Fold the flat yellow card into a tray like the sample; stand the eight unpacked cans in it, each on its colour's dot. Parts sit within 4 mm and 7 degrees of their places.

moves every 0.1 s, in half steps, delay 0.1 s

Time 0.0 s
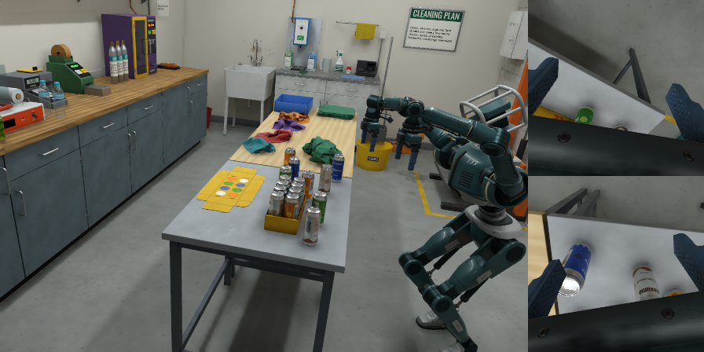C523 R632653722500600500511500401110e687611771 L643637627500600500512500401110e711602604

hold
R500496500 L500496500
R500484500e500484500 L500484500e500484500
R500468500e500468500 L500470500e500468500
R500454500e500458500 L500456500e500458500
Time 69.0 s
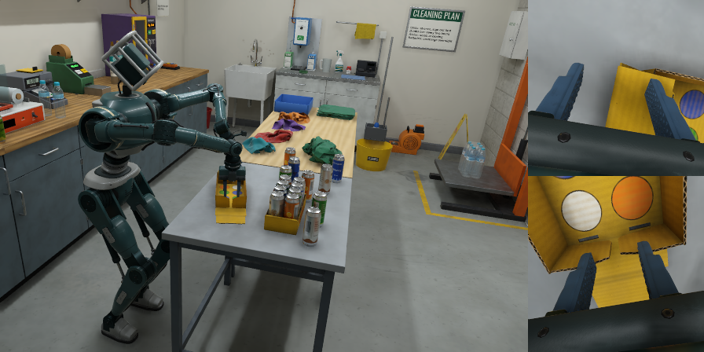C523 R476696656502600499600498506044e415618617 L482690730548588504509500400064e442616796

L505512468500500478500
L503516470
L503518474500502496486
L505518474
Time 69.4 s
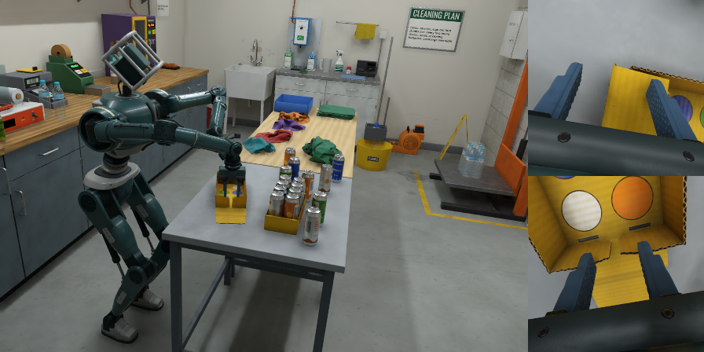C523 R476696656502600499600498506044e415618617 L483691724561579505509499400066e446618790

L505516474502500502477
L504514478
L504514484500500502492
L505520492
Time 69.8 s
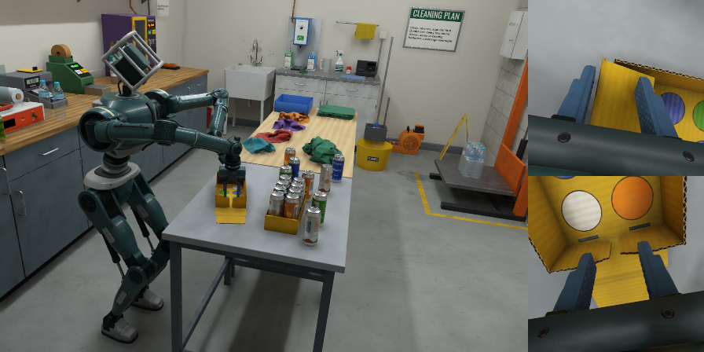C523 R476696656502600499600498506044e415618617 L483694719561579505509500400041e449620784

L504528496500500502496
L504532500e505506490
L502532502502500500493e505508488
L501532506504498500500
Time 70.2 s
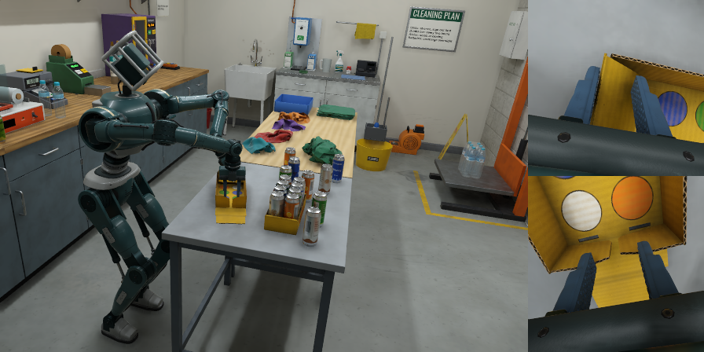C523 R476696656502600499600498506044e415618617 L483698718561579505509500400034e450621782

R496532500 L503532510504498502493
R498516500 L504520517
R500500502 L502516522
R500498502 L502512520
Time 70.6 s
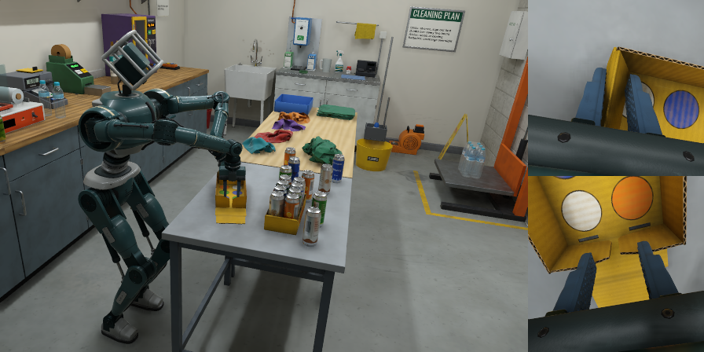C523 R476696656501600499600499507043e415618617 L483702719561579506509501400021e450623782

L503506512502498500500
hold
hold
hold
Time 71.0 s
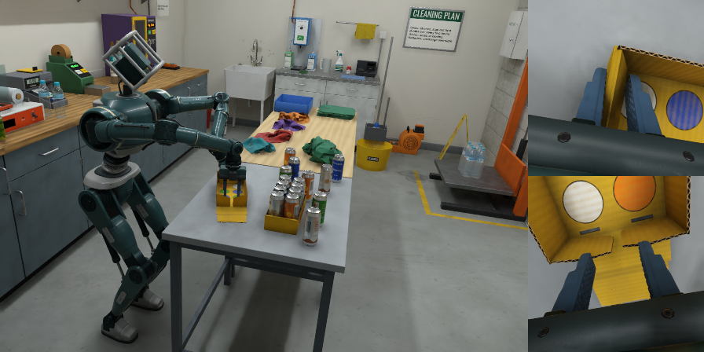C523 R475695656500600500600500507045e415618617 L483704722561579507509501400021e450624783

L500502502502498500497
hold
L500502500502500500497
hold
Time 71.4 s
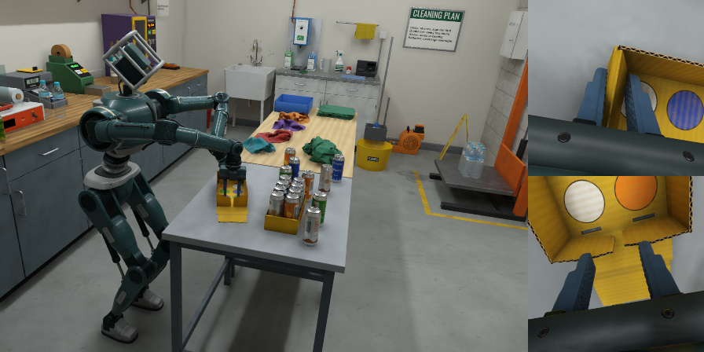C523 R476695656500600500600500507045e415618617 L483704722561579507510502401020e450624783

L500502500500500500497
L502508500
L502514500
L502522502502500498497
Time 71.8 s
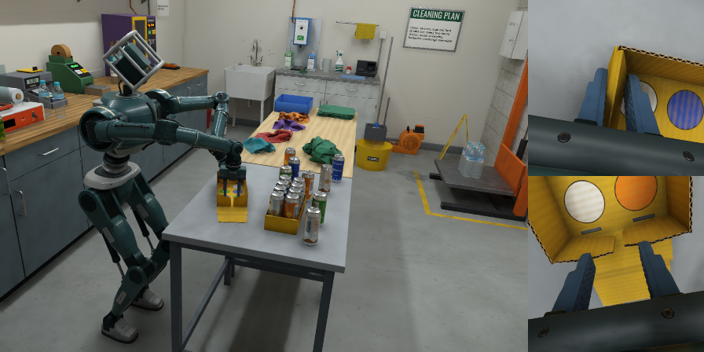C523 R475695656500600500600500507045e415618617 L483704722561579507510501400019e450624784

L502530502502500496500
L502536504503500494497
L504542504501500492500
L504542504
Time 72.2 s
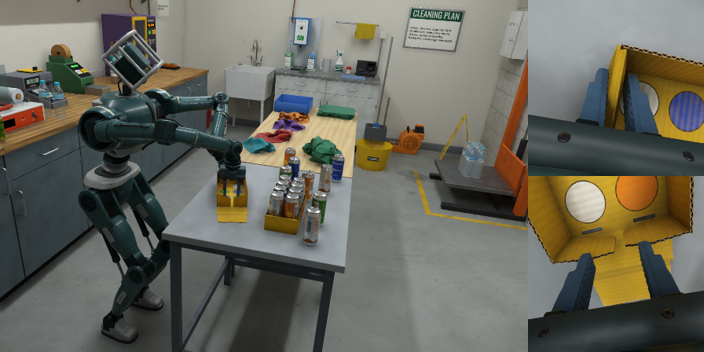C523 R475695656500600500600500507045e415618617 L483704722562578507510501401017e450625783

L503540506503502492497
hold
L505534507505502490497
hold
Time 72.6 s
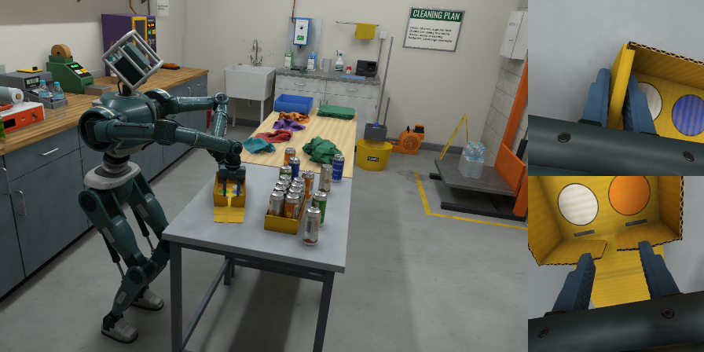C523 R475695656500600500600500507045e415618617 L483705722561579507511500401014e450626783

L505532507503502488497
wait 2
L504522504505502494507
L502510502504502498500e503498494
L502496502502502496500e500494496
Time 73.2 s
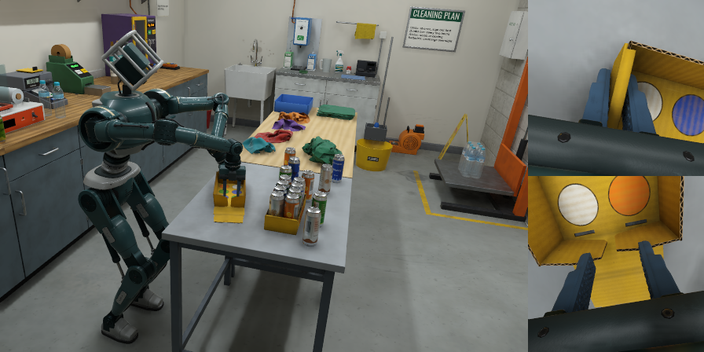C523 R475695656500600500600500507045e415618617 L483706722560580507511501401016e450626783

L504486500e500492498
L504488500
hold
R500502500 L502498500500500498497
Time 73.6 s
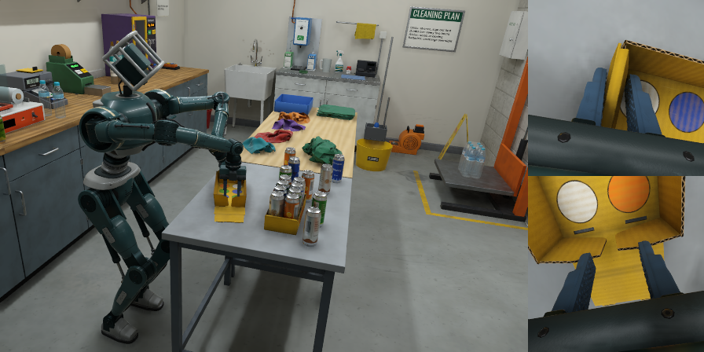C523 R476695656500600500600500507045e415618617 L483704722560580507510502401021e450624783

L502500500500500498496
hold
L500500500502500498503
hold
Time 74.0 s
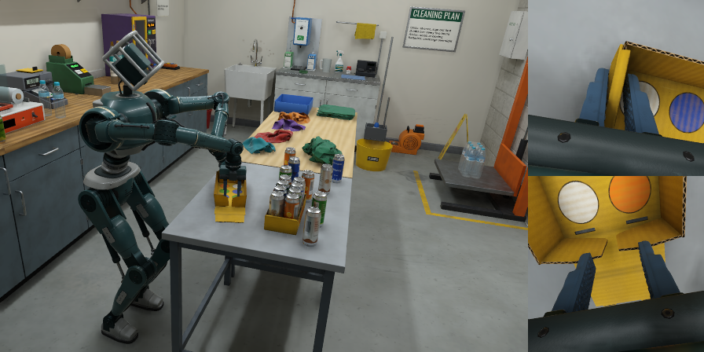C523 R476695656500600500600500507045e415618617 L483704722561579507510502400017e450624783

L500500498500500500500
hold
L500502500
hold
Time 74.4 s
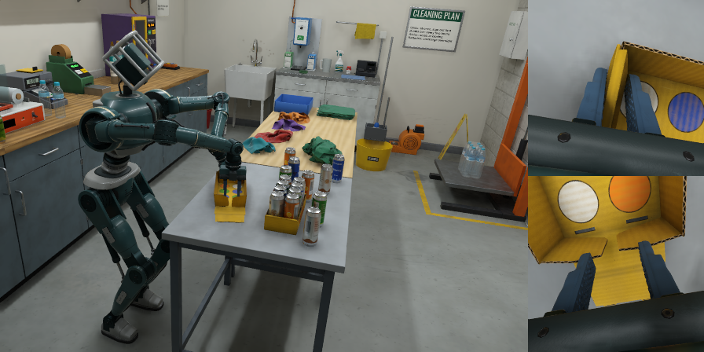C523 R476695656500600500600500507045e415618617 L483704722561579507510502400020e450624783

L500502500500500500497
hold
L500500500500498500497
L500500500500498500497
L500500500502500500497
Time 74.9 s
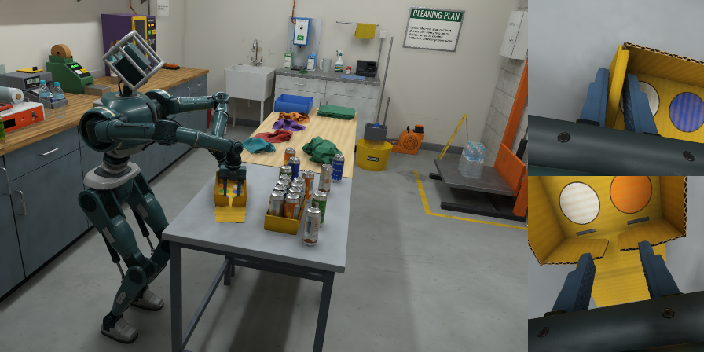C523 R476695656500600500600500507045e415618617 L483704722561579507510502400016e450624783

L500502500502500500497
L500500500500500500497
L500500500500500500497
hold
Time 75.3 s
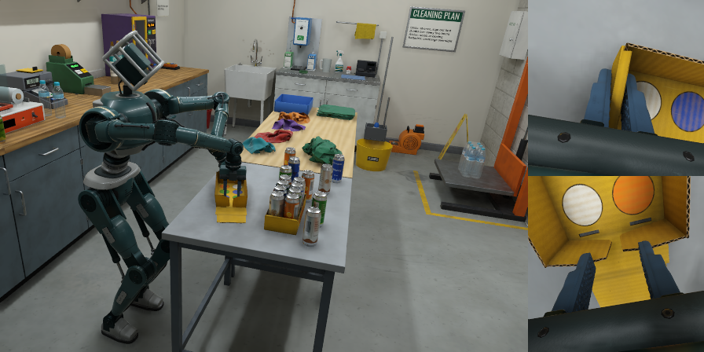C523 R476695656500600500600500507045e415618617 L483704722561579507510502400012e450624783

L502502500502498500497
hold
hold
L500504500
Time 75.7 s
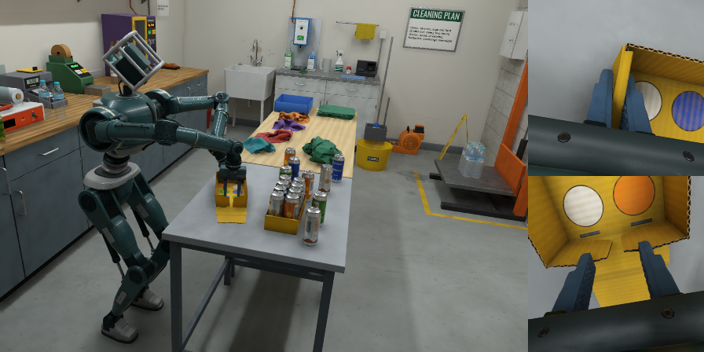C523 R476695656500600500600500507045e415618617 L483704722561579507509502400009e450624783

L500508500
L502516502
L502522504502498498500
L503532506503498494500
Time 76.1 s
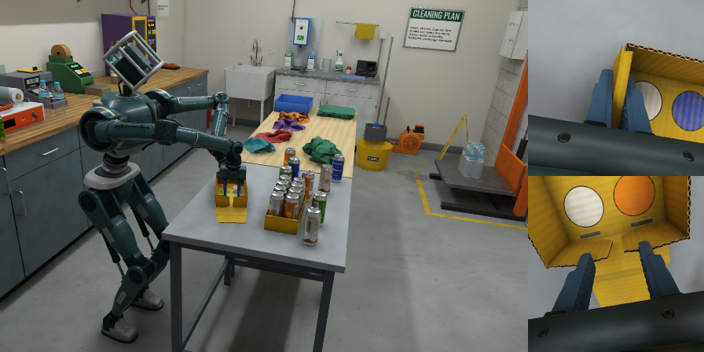C523 R476695656500600500600500507045e415618617 L483704722561579507509501400009e450624783

L503540508503498492500
L503544508503498494500
hold
hold
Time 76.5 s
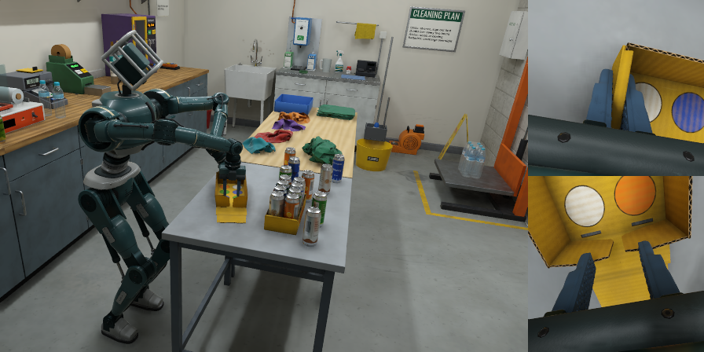C523 R475695656500600500600500507045e415618617 L483704722564577506509501400009e450626783

hold
hold
hold
hold
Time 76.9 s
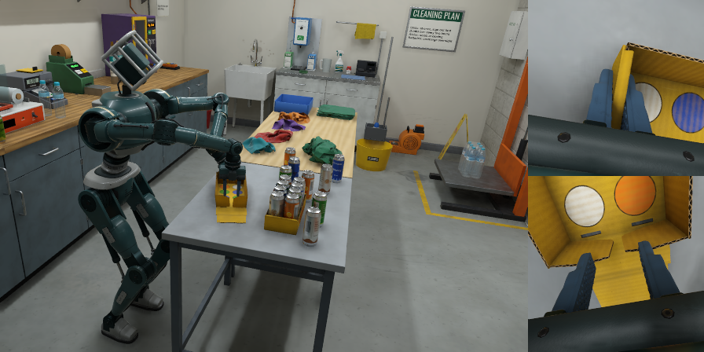C523 R475695656500600500600500507045e415618617 L483704722564577506509500400009e450626783

R504502500 L501530506504498502511
R504500500 L500520504503498506500e503500494
L500506502502498504500e503490492
L504490500e503488494
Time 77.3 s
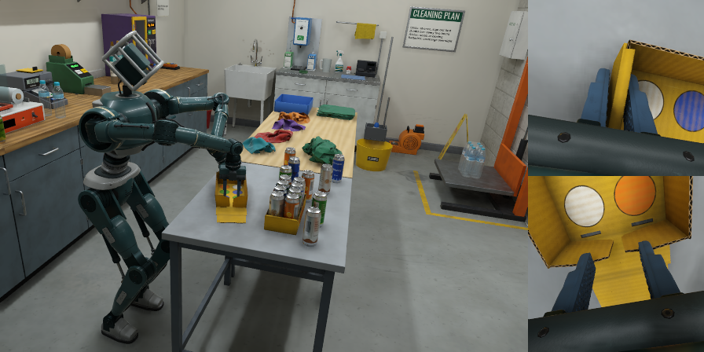C523 R475695656500600500600500507045e415618617 L483705722560580507509501400020e450625783

L504488500e500494496
L502496500502500496500
hold
hold
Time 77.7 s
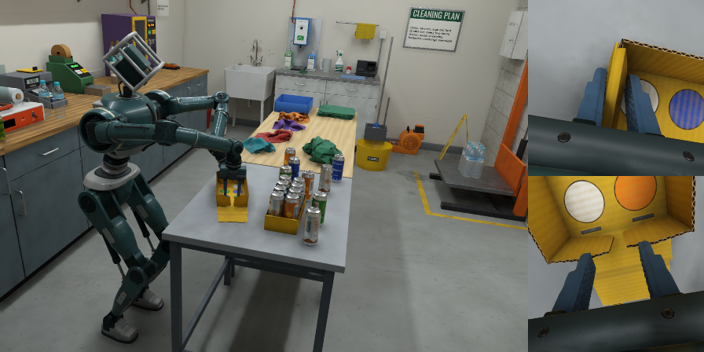C523 R476695656500600500600500507045e415618617 L483704722560580508510502401020e450624783

hold
hold
R498502500 L498500500
L496500500
R498502500
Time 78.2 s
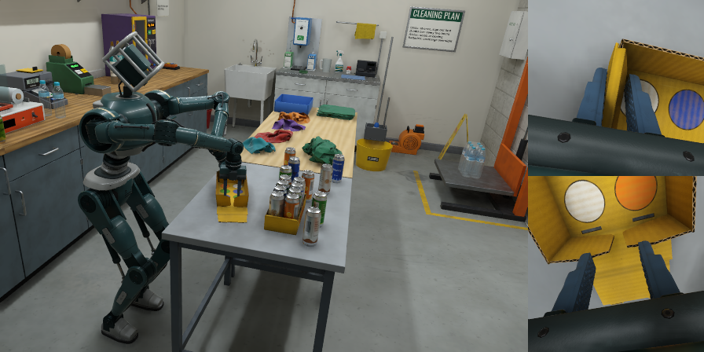C523 R476695656500600500600500507045e415618617 L483704722560579508510502401020e450623783

hold
hold
L500500500500500500497
hold
L500500500500500500497
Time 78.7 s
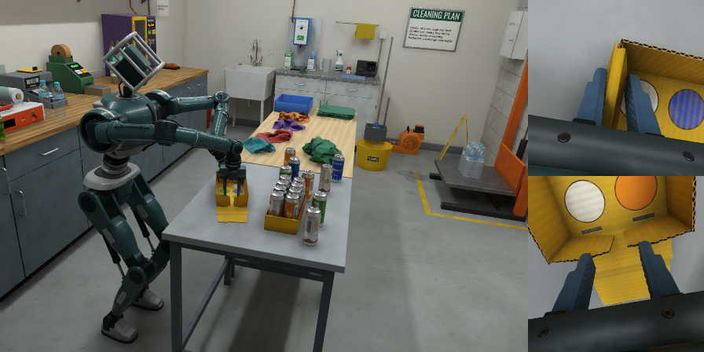C523 R475695656500600500600500507045e415618617 L483704722561579508510502401018e450623783

hold
L500502500500500500497
hold
L500500500500500500497
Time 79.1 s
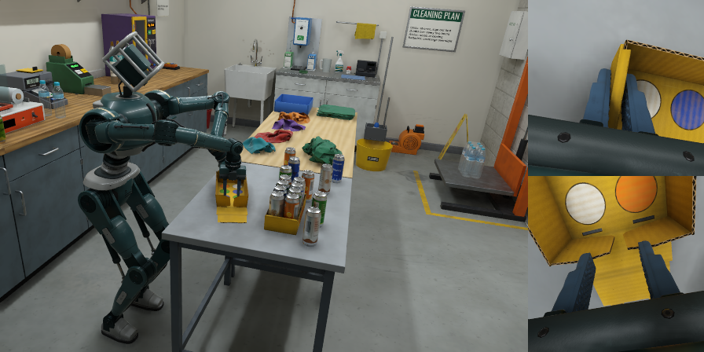C523 R475695656500600500600500507045e415618617 L483704722560579508510502401013e450623783

hold
L500500500500500500497
hold
hold
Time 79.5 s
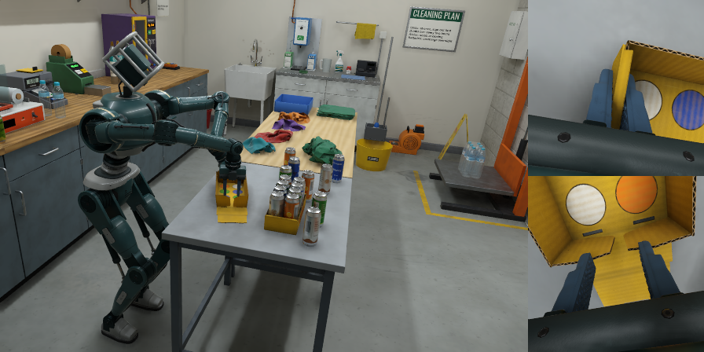C523 R475695656500600500600500507045e415618617 L483704722560579507510502400009e450623783

hold
L500504500
L500508500
L502514500500500498500
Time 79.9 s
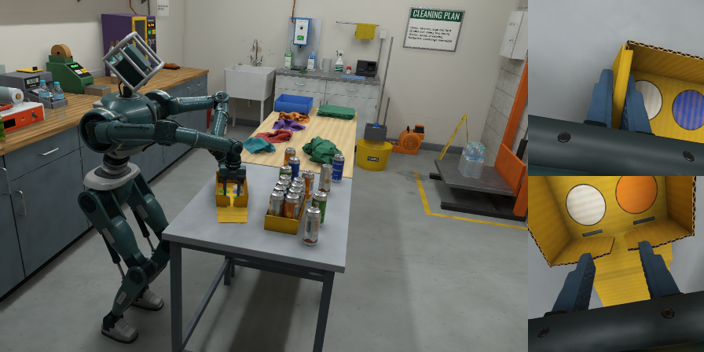C523 R475695656500600500600500507045e415618617 L483704722560579507510502400009e450624783

L502520502502500496500
L502530504503500494500
L503538506503500492500
L503542506503500492500
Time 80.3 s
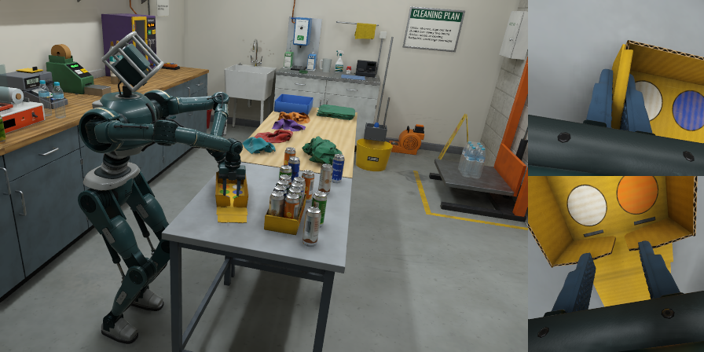C523 R475695656500600500600500507045e415618617 L483704722562578507510501400009e450625783

hold
L501542506502500496500
hold
hold
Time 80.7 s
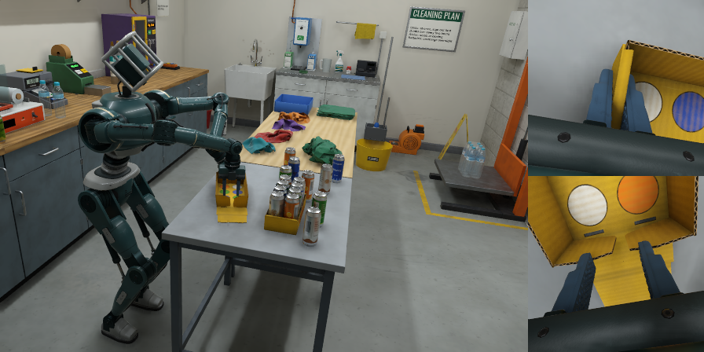C523 R475695656500600500600500507045e415618617 L483704722563577507510501401009e450625783

hold
hold
hold
hold
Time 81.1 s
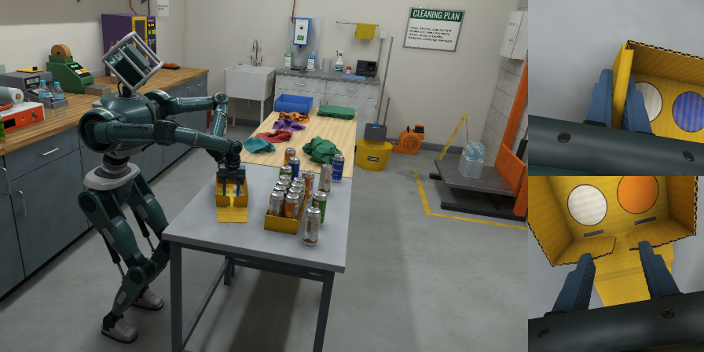C523 R475695656500600500600500507045e415618617 L483704722563577507510501401009e450625783

hold
hold
hold
hold
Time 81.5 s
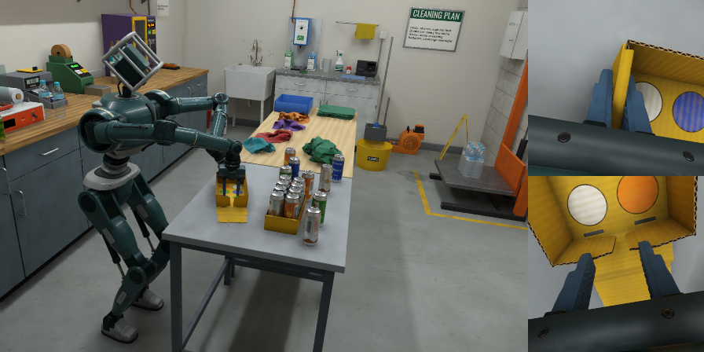C523 R475695656500600500600500507045e415618617 L483705722563577507510501401009e450625783

hold
hold
hold
hold
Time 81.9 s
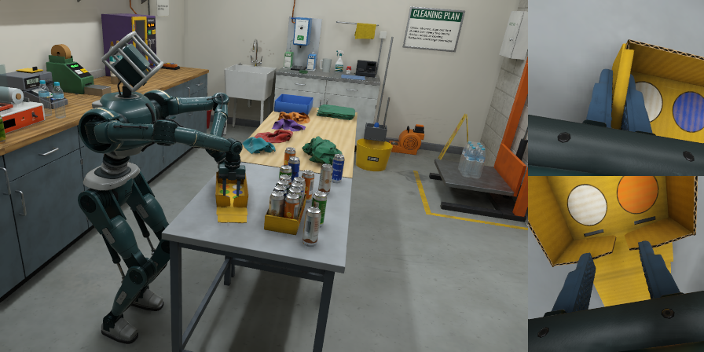C523 R475695656500600500600500507045e415618617 L483705722563577507510501401009e450625783

hold
hold
hold
hold
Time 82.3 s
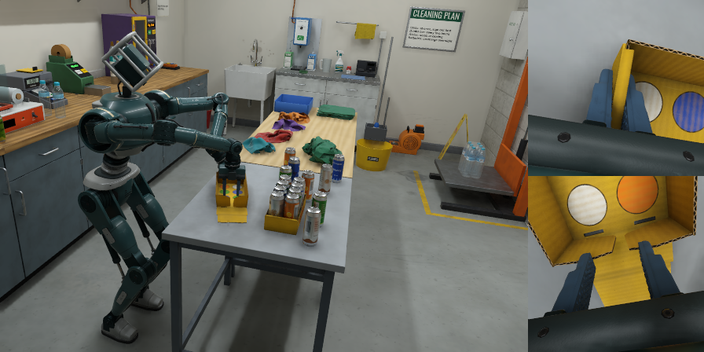C523 R475695656500600500600500507045e415618617 L483705722563577507510501401009e450625783

L502528504502500502511
L500516502501500506500
L502498502
L504486500503500494500e500490496
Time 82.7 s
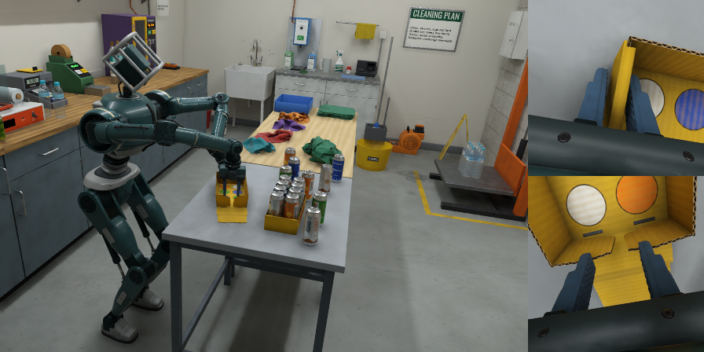C523 R475695656500600500600500507045e415618617 L482706722559581507510501401020e450625783

L504488500e501490494
Le502492496
hold
hold
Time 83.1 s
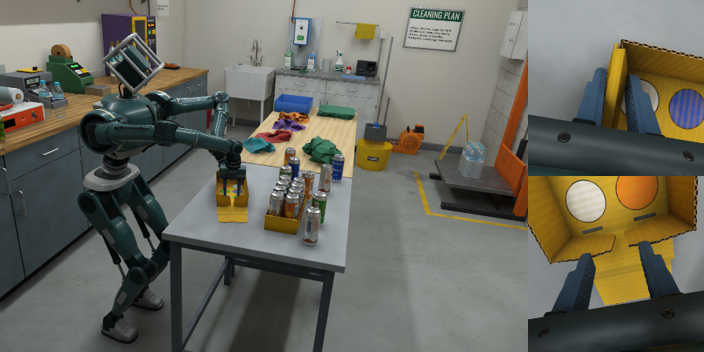C523 R475695656500600500600500507045e415618617 L483704722560579508510502401020e450623783

L500502500500500500497
L500500498500500500497
L500500498500500500497
hold
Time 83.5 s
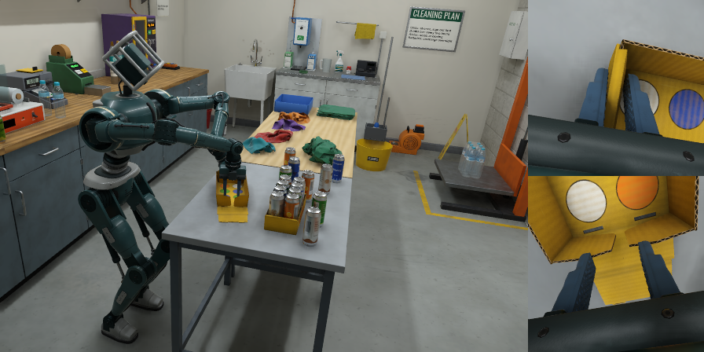C523 R475695656500600500600500507045e415618617 L483704722561579508510502401018e450623783

L500500500500500500497
hold
L500500500500500500497
hold
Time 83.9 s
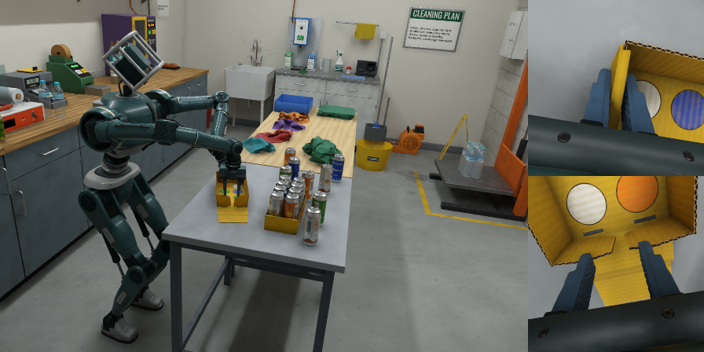C523 R475695656500600500600500507045e415618617 L483704722561579508510502401012e450623783

L500502500500500500497
hold
hold
L500506500
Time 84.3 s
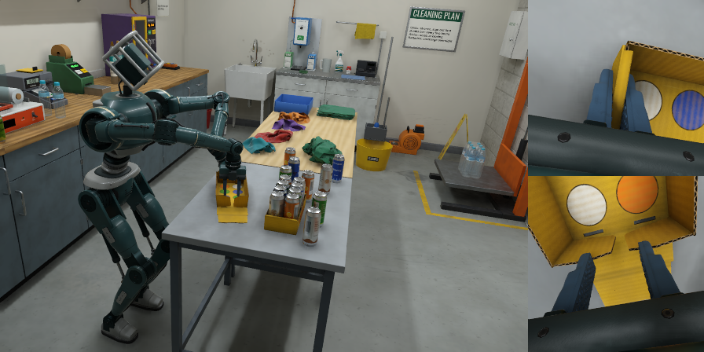C523 R475695656500600500600500507045e415618617 L483704722561579508510502401009e450623783

L500512500
L500518502502500498500
L502526504502500496500
L501534506503500492500
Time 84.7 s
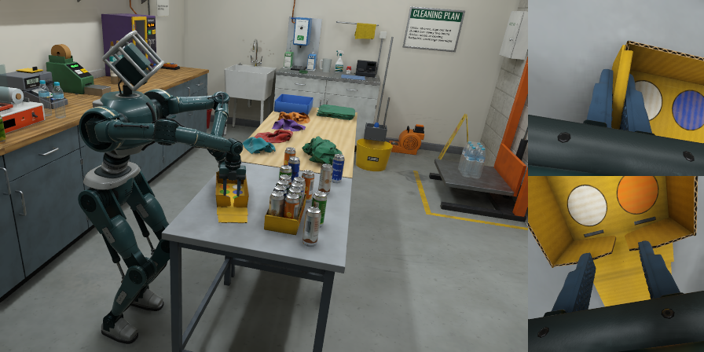C523 R475695656500600500600500507045e415618617 L483704722561579507510501401009e450624783

L503542506503500492500
L501542506503500494500
hold
L501542506
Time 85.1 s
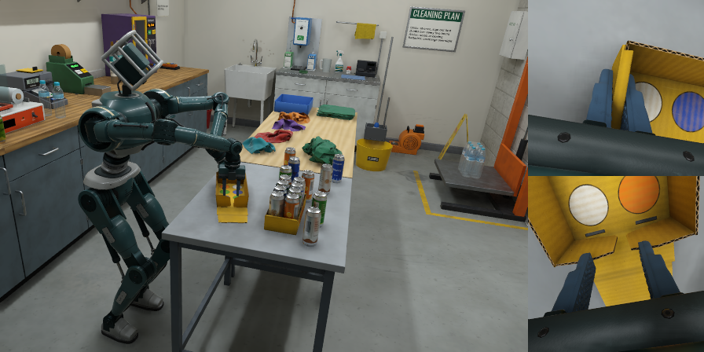C523 R475695656500600500600500507045e415618617 L483704722563577507510501401009e450625783

hold
hold
hold
hold
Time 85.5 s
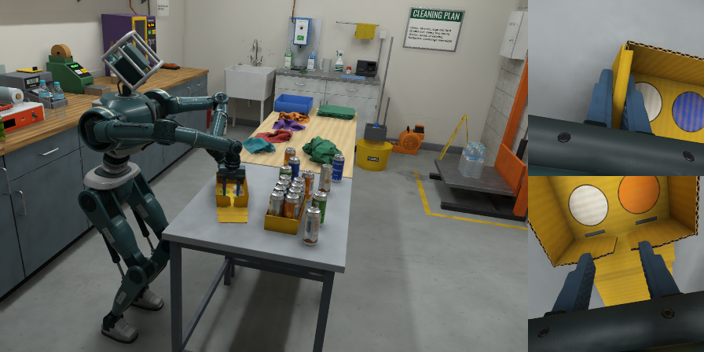C523 R475695656500600500600500507045e415618617 L483704722563577507510501401009e450625783

hold
L500530504502500502511
L498520502501500506500
L500506502502500504500
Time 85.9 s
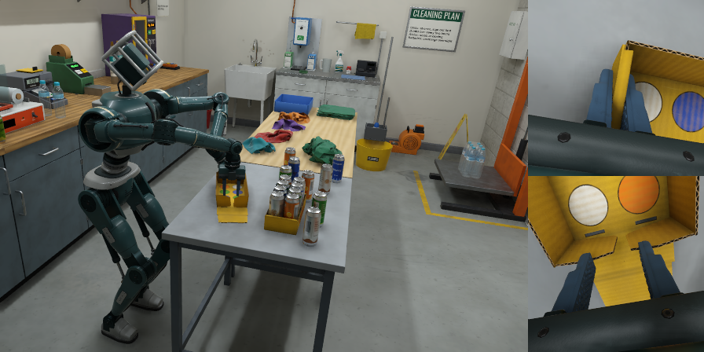C523 R475695656500600500600500507045e415618617 L483704722563578507510501401010e450625783

L502490500e500490496
L504488500e500490496
Le502492498
hold
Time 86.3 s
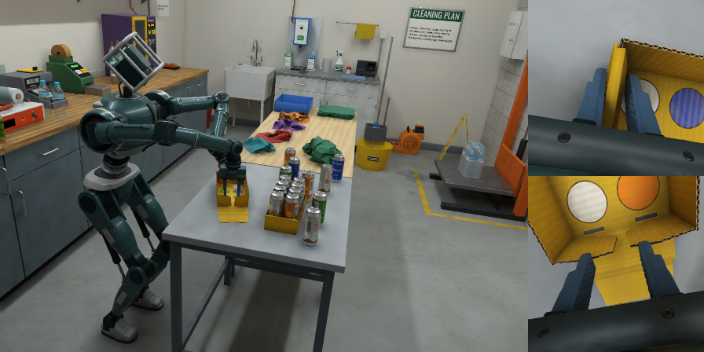C523 R475695656500600500600500507045e415618617 L483704722560579508510502401020e450624783

hold
hold
hold
L500500500500500500496
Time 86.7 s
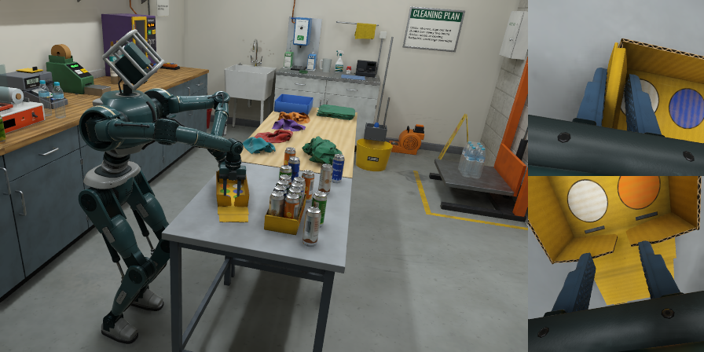C523 R475695656500600500600500507045e415617617 L483704722561579508510502401020e450623783

hold
hold
L500500498500500500496
hold
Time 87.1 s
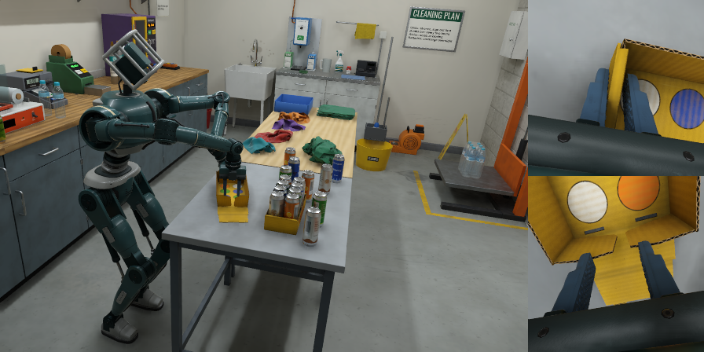C523 R475695656500600500600500507045e415617617 L483704722561579508510502401013e450623783

L500500500500500500497
hold
L500500500502500500497
hold
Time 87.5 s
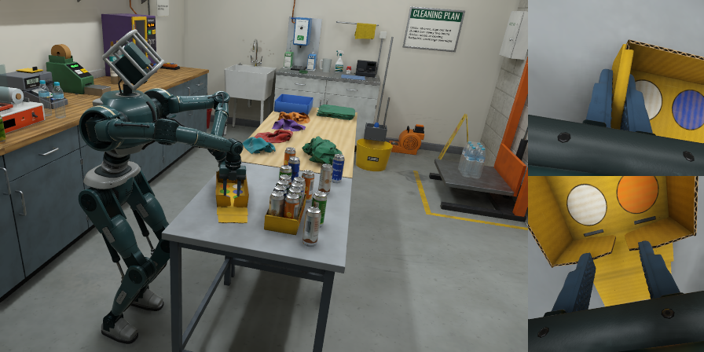C523 R475695656500600500600500507045e415617617 L483704722561579508510502401009e450623783

hold
L500502500
L500506500
L500512500
L500520502500500498500
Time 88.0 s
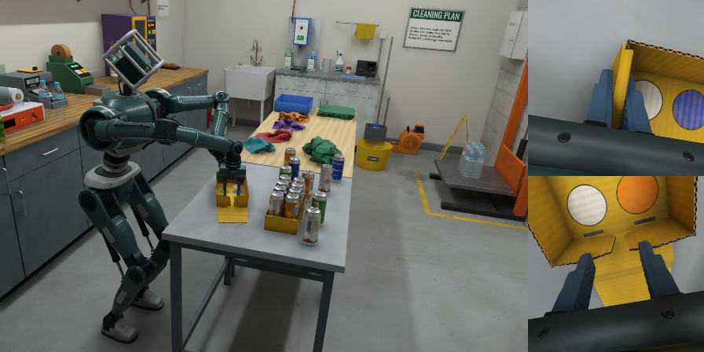C523 R475695656500600500600500507045e415617617 L483704722561579508510502401009e450623783

L502524504502500496500
L503532506503500492500
L503540506503500490500
L503542508
